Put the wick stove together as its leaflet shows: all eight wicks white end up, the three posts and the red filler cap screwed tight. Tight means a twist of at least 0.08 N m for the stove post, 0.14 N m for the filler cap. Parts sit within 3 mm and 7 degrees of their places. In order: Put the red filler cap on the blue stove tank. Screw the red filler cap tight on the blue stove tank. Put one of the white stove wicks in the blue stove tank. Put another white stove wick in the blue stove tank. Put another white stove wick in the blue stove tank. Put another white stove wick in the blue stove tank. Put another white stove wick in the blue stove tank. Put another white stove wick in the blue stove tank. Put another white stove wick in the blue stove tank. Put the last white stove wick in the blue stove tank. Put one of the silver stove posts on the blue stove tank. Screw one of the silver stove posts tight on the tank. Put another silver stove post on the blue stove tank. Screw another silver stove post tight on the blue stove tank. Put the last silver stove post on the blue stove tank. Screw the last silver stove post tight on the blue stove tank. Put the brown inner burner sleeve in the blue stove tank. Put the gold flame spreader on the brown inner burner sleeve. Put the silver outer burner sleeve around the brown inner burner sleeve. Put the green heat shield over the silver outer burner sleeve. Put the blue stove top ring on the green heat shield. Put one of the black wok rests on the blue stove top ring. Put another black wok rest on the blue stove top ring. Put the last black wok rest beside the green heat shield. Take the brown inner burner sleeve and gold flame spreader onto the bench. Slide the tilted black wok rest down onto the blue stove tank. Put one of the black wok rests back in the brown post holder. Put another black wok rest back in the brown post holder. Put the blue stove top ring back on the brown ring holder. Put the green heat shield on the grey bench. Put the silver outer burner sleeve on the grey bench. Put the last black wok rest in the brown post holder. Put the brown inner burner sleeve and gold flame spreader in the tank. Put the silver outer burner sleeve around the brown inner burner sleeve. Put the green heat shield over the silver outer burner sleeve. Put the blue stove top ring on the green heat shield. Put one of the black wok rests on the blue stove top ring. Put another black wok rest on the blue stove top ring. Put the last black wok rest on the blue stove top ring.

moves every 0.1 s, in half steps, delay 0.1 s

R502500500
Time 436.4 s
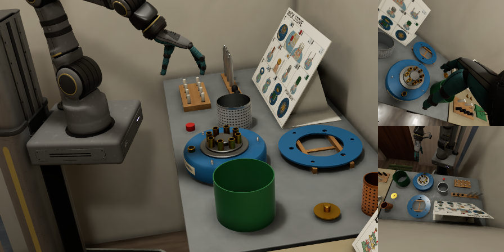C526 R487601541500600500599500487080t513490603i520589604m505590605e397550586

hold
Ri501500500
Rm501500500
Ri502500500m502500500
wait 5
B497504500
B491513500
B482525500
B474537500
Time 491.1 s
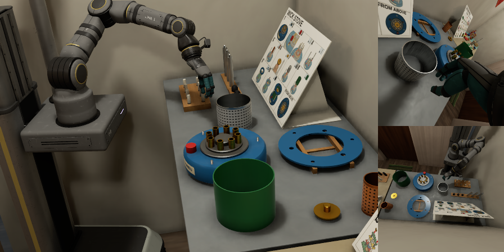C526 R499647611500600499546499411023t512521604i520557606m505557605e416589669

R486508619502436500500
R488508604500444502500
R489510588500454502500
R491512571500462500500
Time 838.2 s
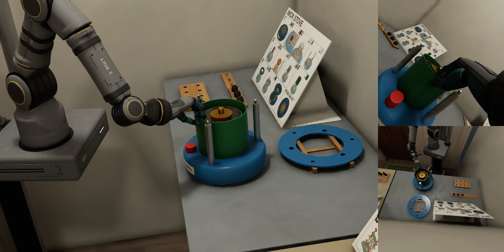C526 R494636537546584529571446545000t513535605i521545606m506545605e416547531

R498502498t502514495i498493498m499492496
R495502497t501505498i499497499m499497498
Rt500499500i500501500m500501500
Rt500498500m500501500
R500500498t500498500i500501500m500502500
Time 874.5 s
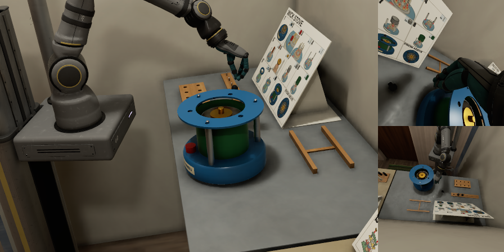C526 R525628589499600500593501463000t512534605i520540605m506542605e432544578

R500544520528512488500t500482500i502519502m501518500
R499554525532514485500t500479500i502523500m500520500
R499556525531514483500i499518499m500515500
R499550523529514484500i498512498m499509499
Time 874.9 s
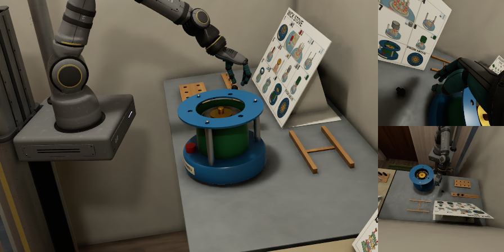C526 R525634592506599514591500458022t512521605i522555607m506556606e434545579

R498550521528512486500i498504499
R496550521528512488500
R495556524528514488500m500501500
R495552527531516481500
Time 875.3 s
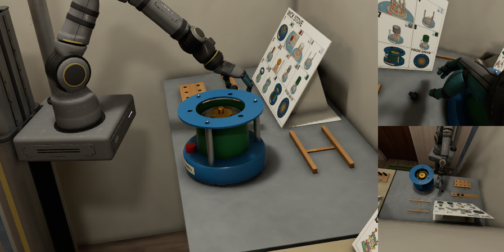C526 R525644597516594530587501451039t512513605i520565605m505565605e435548588

R502546530532516475500
R504546530531516473500
R503552524528514476500
R501548516521512481500
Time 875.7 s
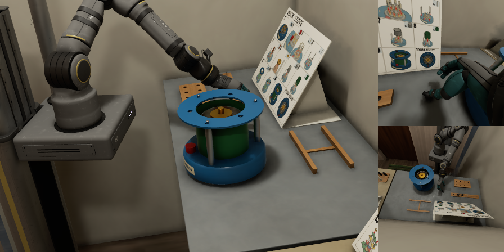C526 R525653603530584545582501443040t512513604i520565605m505566605e432564616

R500538510512508487500
R501524504
R500514500504502497500
hold
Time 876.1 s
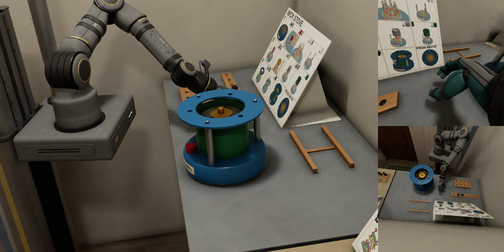C526 R525660606539577550579500439040t512513604i520565605m505566605e431576625

R500502498
hold
hold
hold
R500510498
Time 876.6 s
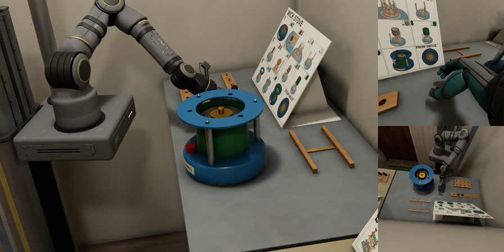C526 R525661606540576551579500439040t512513604i520565605m505566605e432577625

R500520498500498500500e506520507
R501534496500496502500e510534510
R501538496
R501540496500496500500
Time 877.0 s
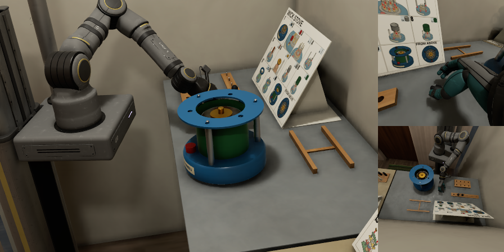C526 R525665606539576552580500440040t512513604i520565605m505566605e432580626

R499536496500496500500t501503500i500497500m500498500
R500528498500496500500t501505500i500495500m500495500
R502520498t500505500
R500512498500498500500t500505500i500495500m500495500
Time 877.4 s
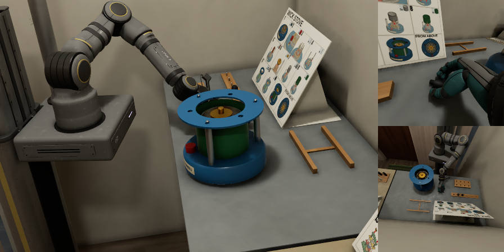C526 R525671606538576552581500441034t513516605i520562605m505563605e435586627

Rt500504500i500495500m500495500
R500500498t500504500i500495500
Rt500504500i500495500m500495500
Rt500505500i500495500m500495500
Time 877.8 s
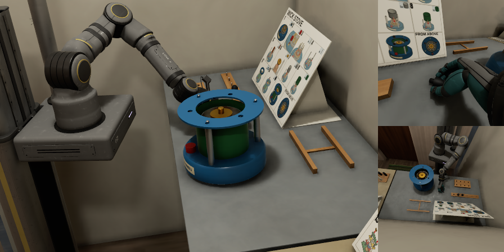C526 R525672606537577553581500442024t513520605i520556605m505557605e435587627

Rt500505500i500495500m500495500
Rt500501500i500499500m500499500
Rt500507498i500498499m500498499
Rt501513496i499495498m500496498
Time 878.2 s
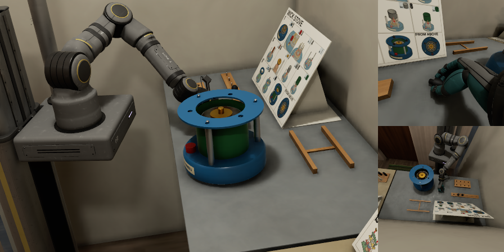C526 R525672606537577553581500442020t513521605i520554606m505555606e435587627

Rt501516495i499493498m500493497
Ri499493498
Rt501515496i499492498m499492497
hold
